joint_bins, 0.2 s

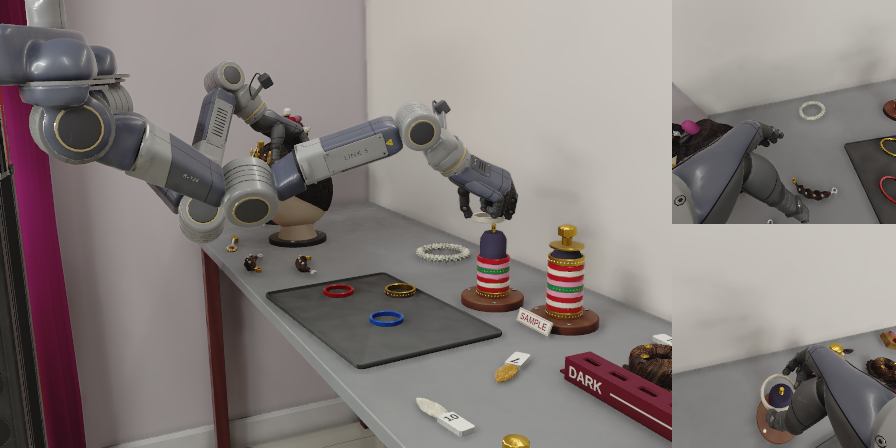R joints -18 67 37 48 -20 -63 25, 768 -122 930, 23 48 -85, 90 -45 -1, 36, tips 15 11 124, 15 80 126, 6 44 68, -10 41 61, -21 40 55. L joints -29 49 41 122 -26 -114 1, 474 220 982, 16 -30 -94, -88 -48 0, 96, tips 15 12 123, 21 -106 124, 4 -106 125, -13 -107 122, -28 -104 102. Torso joints 506. Base. Camera 228 -1309 1209, 21 95 -22, 98 -22 -3

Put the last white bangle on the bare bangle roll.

134 133 127 116 128 133 127 58 128 128 128 128 128 128 128 128 128 128 128 128 128 128 128 128 128 128 128 128 128 128 255 128 128 128 128 128 128 128 128 128 128 128 128 128 128 128 128 128 128 128
